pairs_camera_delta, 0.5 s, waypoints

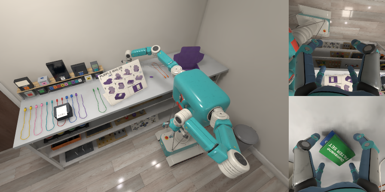R -165 -290 1572, 0 68 73, 91 -30 27, 107, tips 0 -60 124, 60 0 124, 0 60 123, -60 0 123. L 182 217 900, -11 50 86, -27 81 -51, 94, tips 0 54 123, 53 0 123, 0 -54 123, -54 0 123. Base. Camera 973, 0 -69 -73

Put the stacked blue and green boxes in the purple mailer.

R: position x=-1 y=-2 z=+2 grip=+1 thumb thumb_x=+0 thumb_y=+0 thumb_z=+0 index index_x=+0 index_y=+0 index_z=+0 middle middle_x=+0 middle_y=+0 middle_z=+0 ring ring_x=+0 ring_y=+0 ring_z=+0 | L: position x=+0 y=+0 z=+0 grip=+1 thumb thumb_x=+0 thumb_y=+1 thumb_z=+0 index index_x=+0 index_y=+0 index_z=+0 middle middle_x=+0 middle_y=+0 middle_z=+0 ring ring_x=-1 ring_y=+0 ring_z=+0 | base forward=+0 left=+0 turn_left=+0.0
